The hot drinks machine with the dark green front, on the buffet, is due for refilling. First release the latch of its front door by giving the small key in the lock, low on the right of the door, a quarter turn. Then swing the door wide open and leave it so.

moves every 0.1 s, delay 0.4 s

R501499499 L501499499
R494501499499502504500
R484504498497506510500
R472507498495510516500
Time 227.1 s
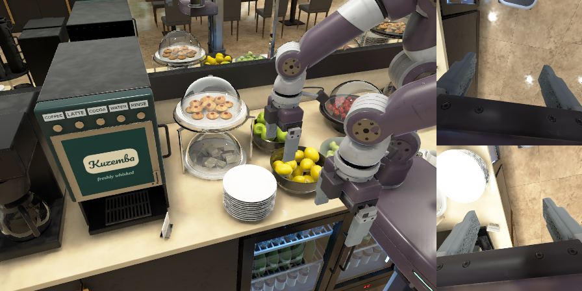C536 R538620407500600499528499404094e595524397 L557620348500600499527499404094e607527317

R461510499495513521500
R453511500497515524500
R448512501500516526500
R456510502503513521500
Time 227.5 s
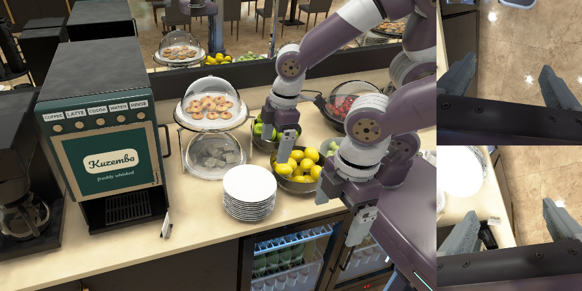C536 R531622407486599495520498402094e594524398 L557620348500600499527499404094e607527317

R470505502504509514500
R478502499503506510500e480500500 Le500501500
R481502498504505509500
R481503500504505508500
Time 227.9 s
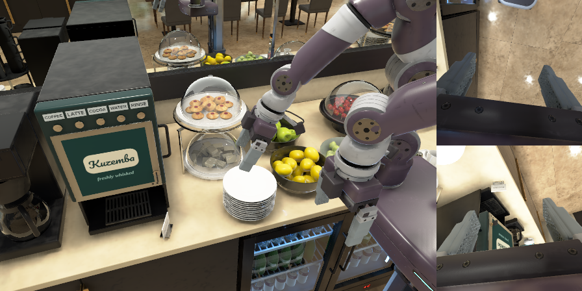C536 R512627408456590500500500400094e587526399 L557620348500600499527499404094e607527317

R477503501506506509500
R465506502511510513500
R454509504516514516500 L501500499
R452510505519515516500
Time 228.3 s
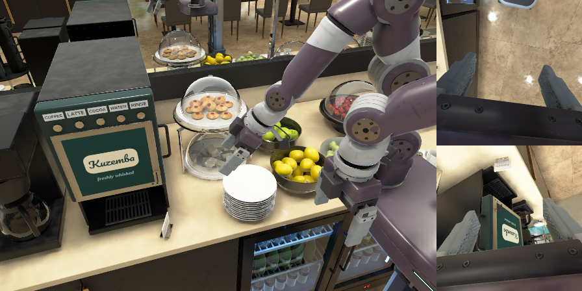C536 R500630409443582510489505401094e575527399 L557620348500600499527499404094e607527317

R455508505520516516500
R461506505520516516500
R466505504519517516500
R470504504517519516500
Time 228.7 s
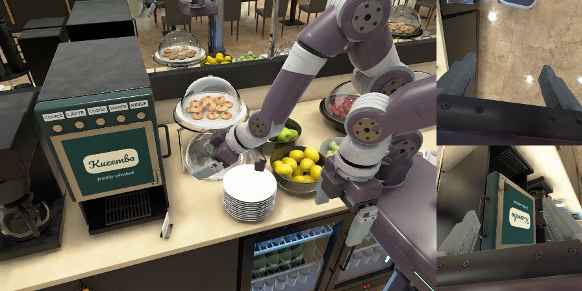C536 R485633411434567534471519406094e562533395 L557620348500600499527499404094e607527317

R473503503516519517500
R475503503513520518500
R478503502509520520500
R481503502506519521500
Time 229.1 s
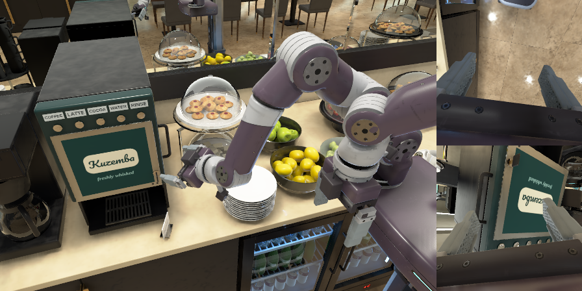C536 R465637414437534570439534429094e536558381 L557620348500600499527499404094e607527317

R485503501503518521500
R491502501501514520500
R495501501500509516500
R499500500500504508500
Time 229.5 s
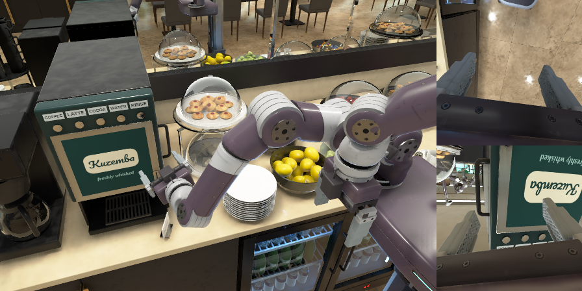C536 R456639415454510588415524453094e527577376 L557621348500600499527499404094e607527317

R501499499
hold
hold
hold
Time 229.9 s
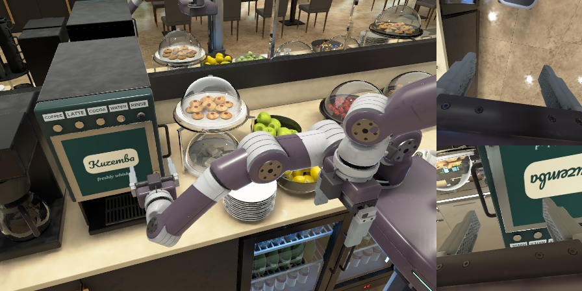C536 R451640416472500596404501472094e523601375 L557620348501600499527499404094e607527317

hold
R502498499
R503497499
hold
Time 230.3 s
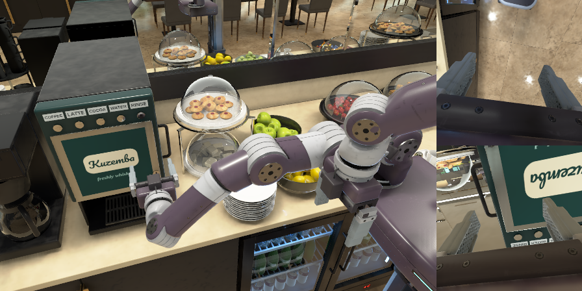C536 R451640415471500596404501471094e523601375 L557620348501600499527499404094e607527317

hold
hold
R501501500e500505500 L501502499e499502500
R501507500e500511500 L501508499e499508500
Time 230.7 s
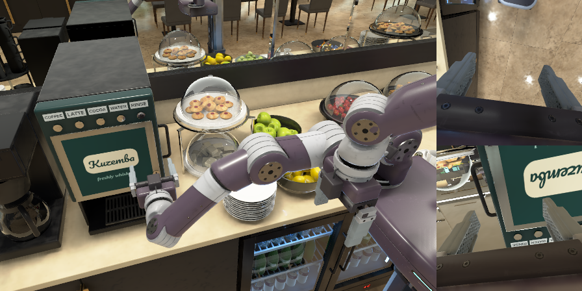C536 R451640415471500596404501471094e523601375 L557621348501600499527499404094e607527317

R502515500e500517500 L502515500e499515501
R502521499e500523500 L502521500e498518501
R501520499e500522500 L501520499e498518501
R501517500e500519500 L501517499e499517500
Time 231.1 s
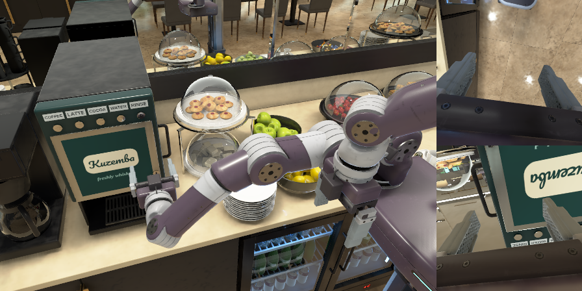C536 R451641415471500596404501471094e523601375 L557622348501600499527499404094e607527317

R502516500e500518500 L502516500e499517500
R502514499e500517500 L502515500e499516500
R502514499e500517500 L502515500e499516500
R502514500e500517500 L501515499e499516500
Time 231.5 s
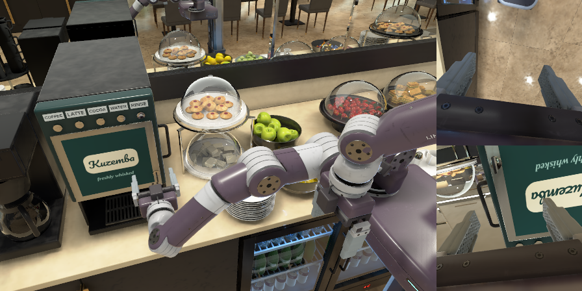C536 R451651415471500596404501471094e523612375 L557631348501600499527499404094e606536318

R502515500e500517500 L501515499e499516500
R501514499e500517500 L501514500e500516500
R501509499e500513500 L502510500e502516499
R502502500 Le503510498
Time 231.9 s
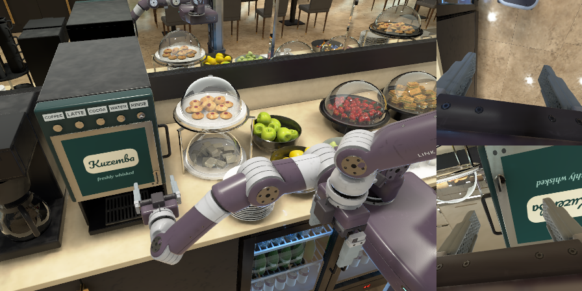C536 R452658415471500596404501471094e523619375 L557639348501600499527499404094e606544318

hold
hold
hold
hold
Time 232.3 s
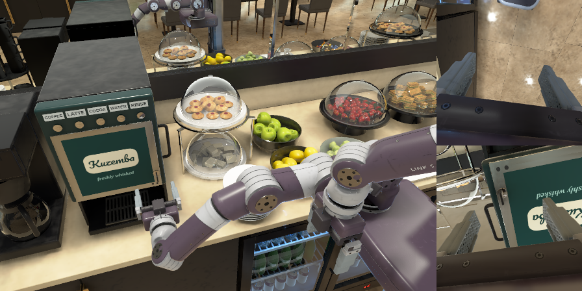C536 R451663415471500596404501471094e523624375 L557643348501600499527499404094e607549317

R501501512500501501470 L501500499
R501502524500501501460
R501502527499500500462
R500501525499500500468
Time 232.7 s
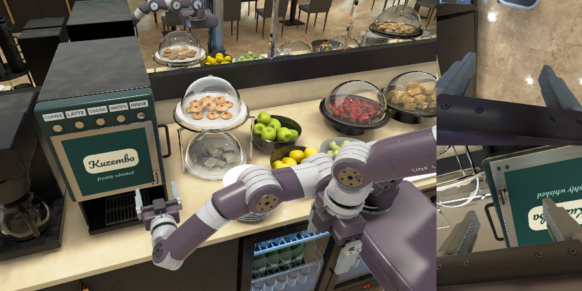C536 R452662415471500596404501471094e523623375 L557643348501600499527499404094e607550317

R499500521
R498499515
R499499507
hold
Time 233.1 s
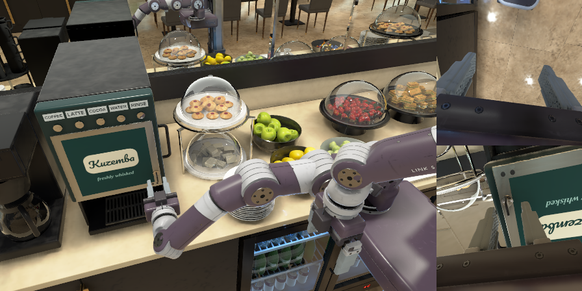C536 R451664427472500596404500472022e521622381 L557643348501600499527499404094e607550317

hold
R502498499500500500478
hold
hold
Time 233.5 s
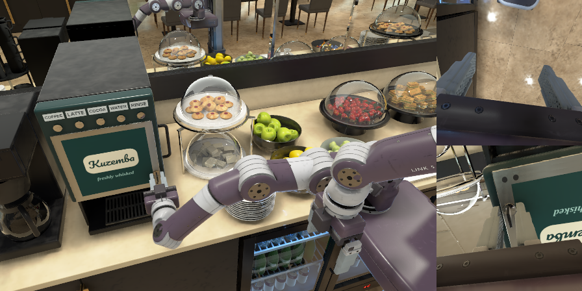C536 R450664431473500596404500473022e521623384 L557643348501600499527499404094e607550317

hold
hold
hold
R502499499497500513500
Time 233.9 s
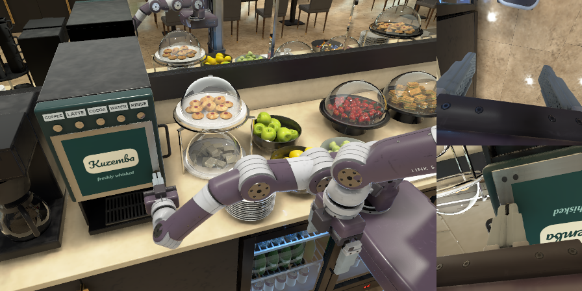C536 R450664431472500596404500472004e521623384 L557643348501600499527499404094e607550317

R502499499493500528500
R502499499490500538500
R502499499488500544500
R502499499487500548500
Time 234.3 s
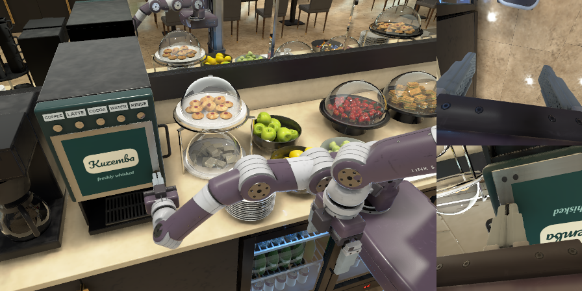C536 R450664431472500596404491472004e521623384 L557643348501600499527499404094e607550317

R502499499487500549500
R502499499487500547500
R503499499488500543500
R503499499491500535500
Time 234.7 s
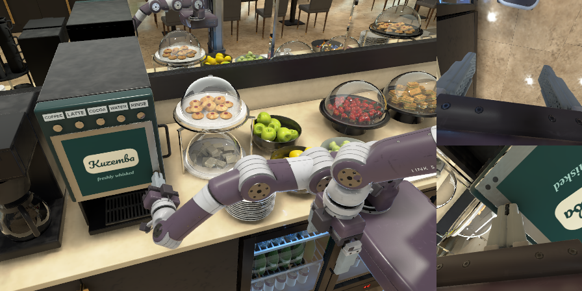C536 R450664431472500596431430481004e521623384 L557643348501600499527499404094e607550317

R503499499493500526500
R503500500497500514500
hold
hold
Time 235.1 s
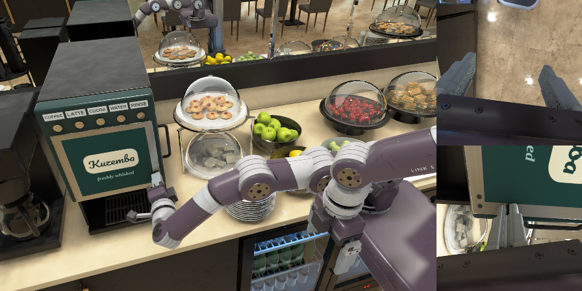C536 R450664431473500596487401497004e521623384 L557643348501600499527499404094e607550317

R502499500500500500500
hold
hold
hold
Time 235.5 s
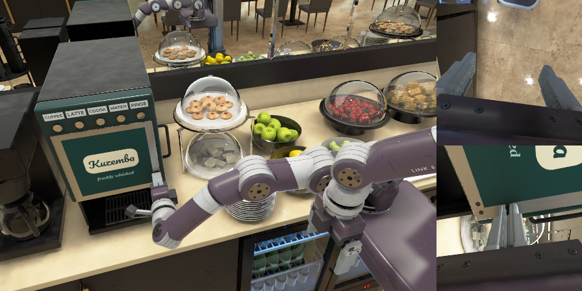C536 R450664431473500596500400500004e521623384 L557643348501600499527499404094e607550317

hold
hold
hold
hold
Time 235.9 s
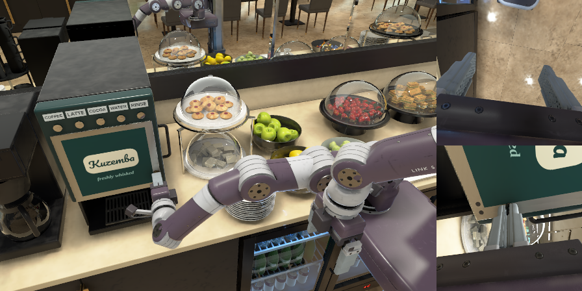C536 R450664431473501596500400501004e521623384 L557643348501600499527499404094e607550317

R502499500500500500522
hold
hold
R501498499
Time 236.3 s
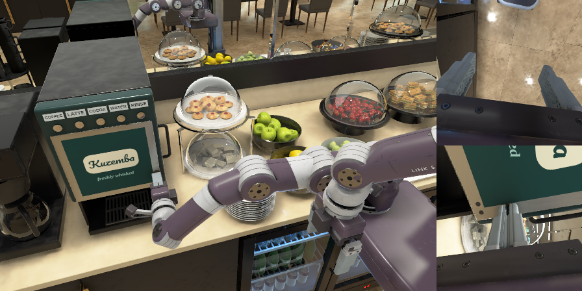C536 R450664431473501596500400501004e521623384 L557643348501600499527499404094e607550317

hold
R504498490501500500500
R508499478
R510496478504497495500
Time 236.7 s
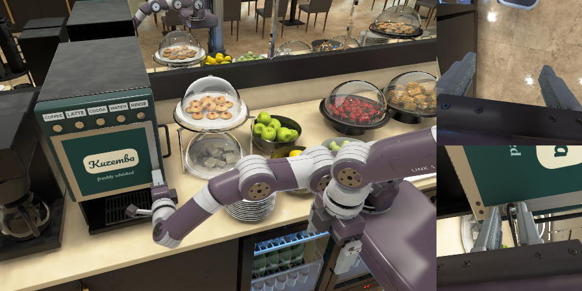C536 R450664431473501596500400501026e521623384 L557643348501600499527499404094e607550317

R509491486511494486500
R509487495515492481500
R511485500515491479500
R513484504515491479500
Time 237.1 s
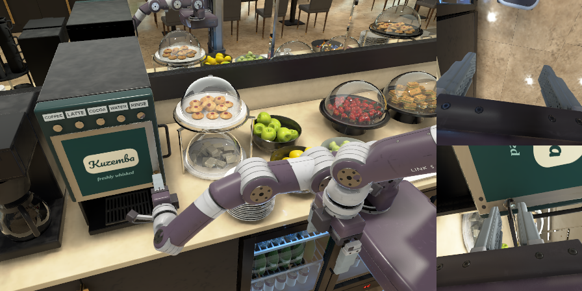C536 R452663424470499596496400498026e522621380 L557643348501600499527499404094e607550317

R515483507515492480500
R515481510515492480500
R515481512515491480500
R515481514516491480500
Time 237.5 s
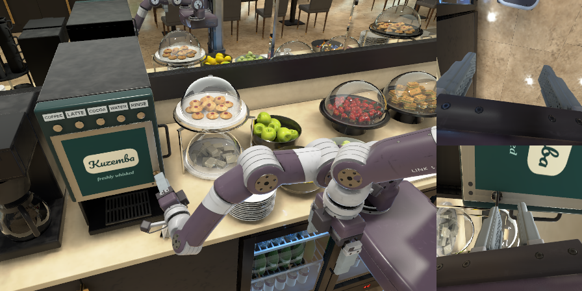C536 R455658423457489590472407476026e523613380 L557643348501600499527499404094e607550317

R514481516516492480500
R511483517515492480500
R509484517515491480500
R506486516516491480500
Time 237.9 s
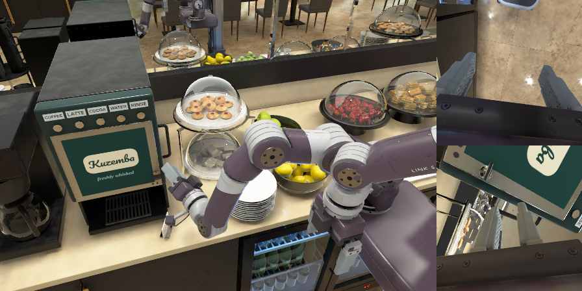C536 R462651428441485579451429450026e526599385 L557643348501600499527499404094e607550317

R502488515516491480500
R497490515515491480500
R493493514515491480497
R489495512511494486500
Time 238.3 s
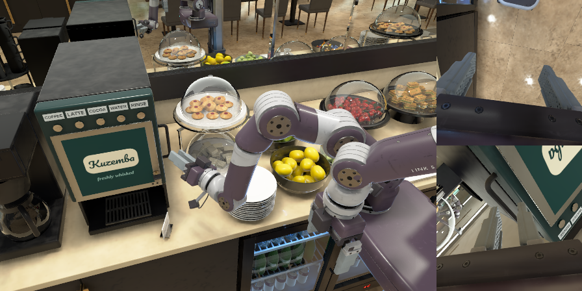C536 R466644436426489566442461429026e532587396 L557643348501600499527499404094e607550317

R486497511504497494496
R487499508
R492499504500500500496
R497498502
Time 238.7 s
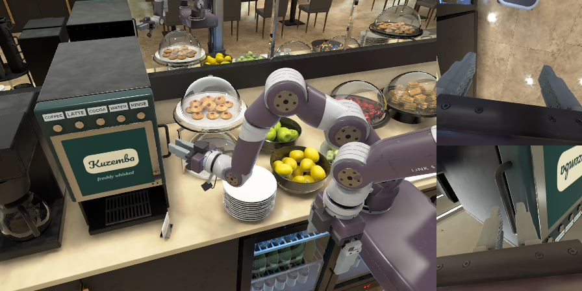C536 R462640443416499554446499416023e538578407 L557643348501600499527499404094e607550317

R500498501499500500485
hold
hold
hold
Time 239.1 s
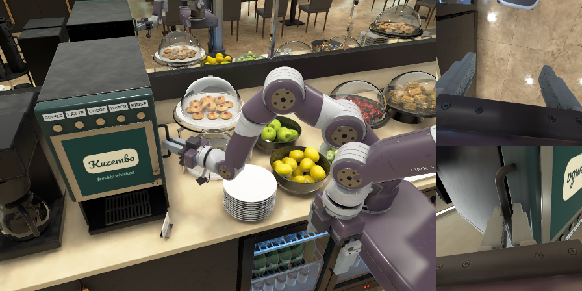C536 R457640446415500553447500415015e538579409 L557643348501600499527499404094e607550317

R502499492500499501500
R505499483499497501500
R507499472499494501500
R508499462499492501500
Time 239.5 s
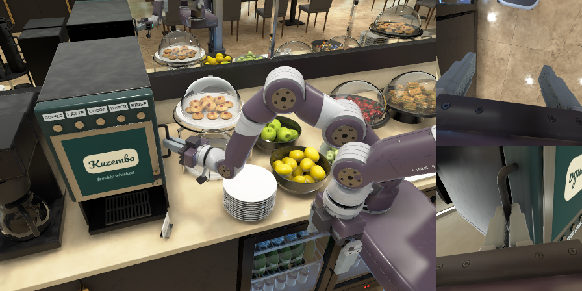C536 R457640446415500553447500415010e538579409 L557643348501600499527499404094e607550317

R507498453499491501500
R505498448499490501500
R501498446499490501500
R497498445499489501500
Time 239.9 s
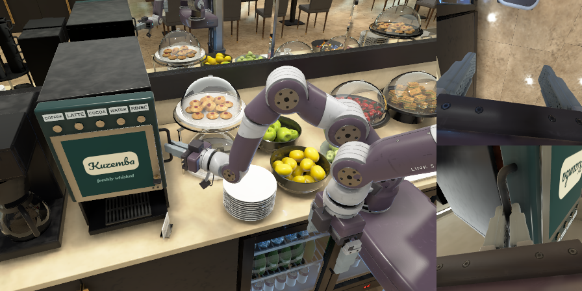C536 R461640436412500548452500412010e539577405 L557643348501600499527499404094e607550317

R493498444500489501500
R490498445500490501500
R486498446500491501500
R483498447500491501500
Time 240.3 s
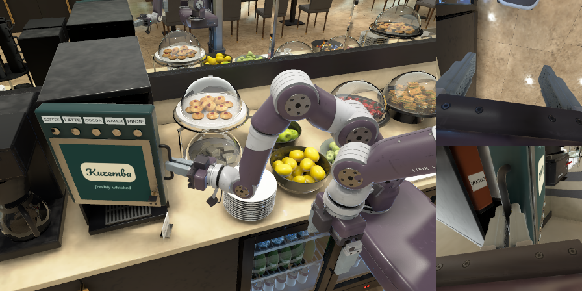C536 R463640416407500537463500407009e540575397 L557643348501600499527499404094e607550317

R480498449500491501500
R477498451500491501500
R474498453500492500500
R472498455500492500500
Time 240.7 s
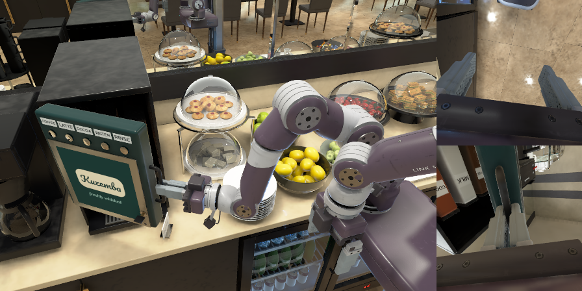C536 R458640392403500524476500403010e540576385 L557643348500600499527499404094e607550317

R469498458501492500500
R467498461501493501500
R465498464501494501500
R463498467501494500500
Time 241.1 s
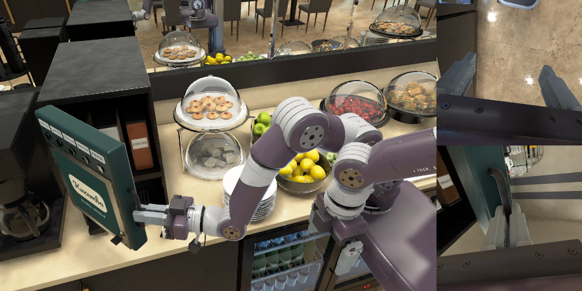C536 R446640368401500512488499401009e538582374 L557643347500600499527499404094e607550317

R461498470501493499500
R460498474501494500500
R463498479501495500500
R469498485501496500500
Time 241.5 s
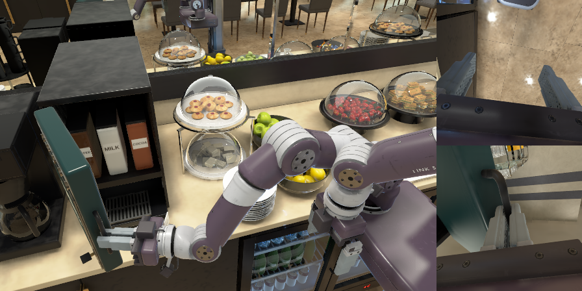C536 R429640351400499504496499400010e533593369 L557643347500600499527499404094e607550317

R477498490502497500500
R484498494
R493498497
R500498500501499500500
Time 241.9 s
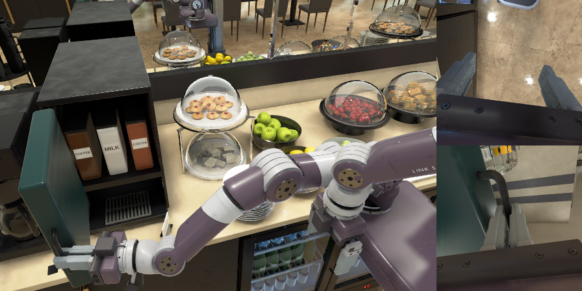C536 R412640341400500497503499400010e527610367 L557643347500600499527499404094e607550317

hold
hold
hold
hold
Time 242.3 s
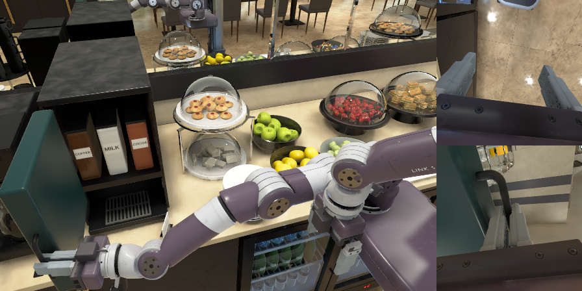C536 R407640339400500496504499400010e526618367 L557643348501600499527499404094e607550317

R502497501
hold
hold
R502497502501500500512
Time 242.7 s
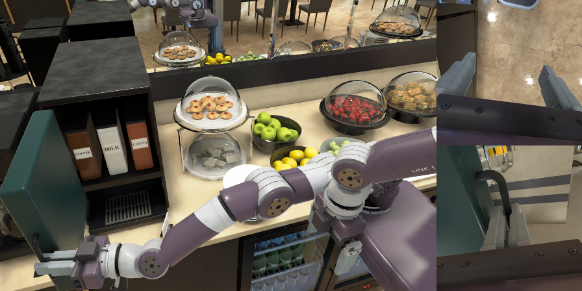C536 R407640339400500495505499400010e526618367 L557643348501600499527499404094e607550317

hold
hold
hold
hold
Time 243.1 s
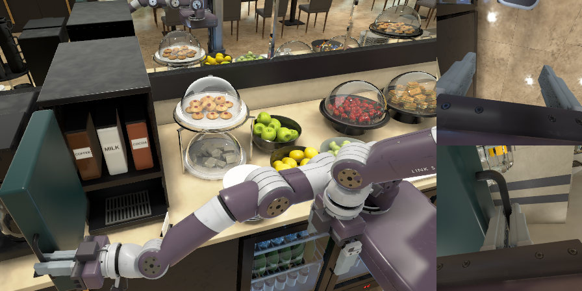C536 R407640339400500495505499400010e526617367 L557643347501600499527499404094e607550317

hold
R505500500501500500500
R510500500
R519500500
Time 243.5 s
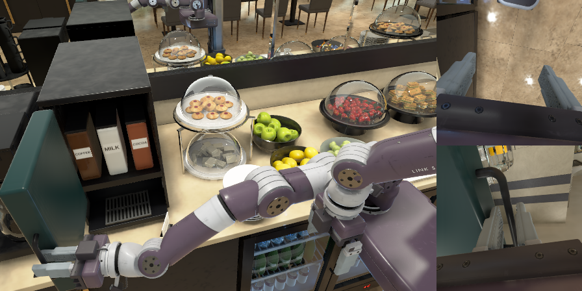C536 R407639339400499495505499400021e526617367 L557643348501600499527499404094e607550317

R527499500
R536499500500496500528 L502499500
R543499499500490500500
R546499498500486500540
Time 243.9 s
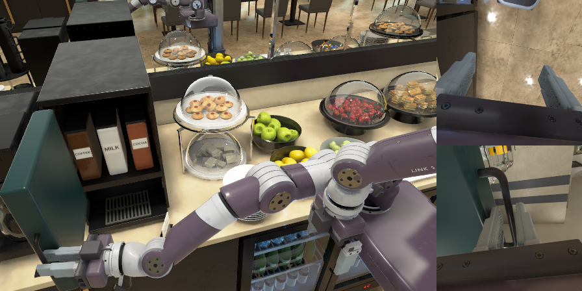C536 R410640339400499495505500400022e526614367 L557643348501600499527499404094e607550317

R545499498499484499535
R534500499499487499500
R516500499
hold
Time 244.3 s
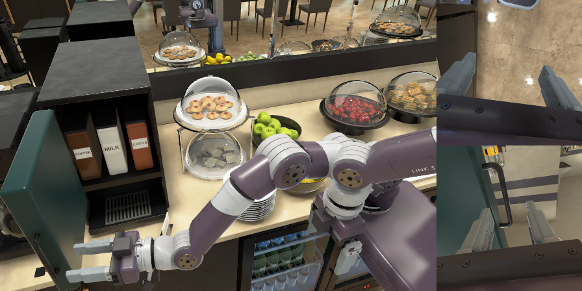C536 R429640339402499482518501402076e533593369 L557643348501600499527499404094e607550317

hold
hold
hold
hold
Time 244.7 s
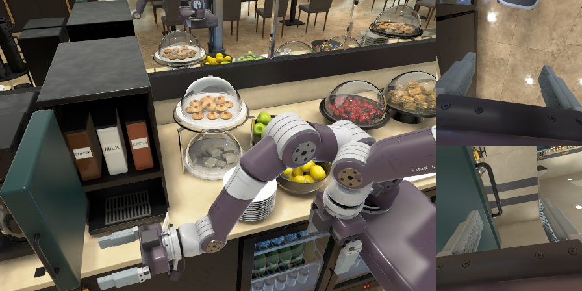C536 R438640339404500471529500404085e535587372 L557643348501600499527499404094e607550317

hold
hold
hold
hold
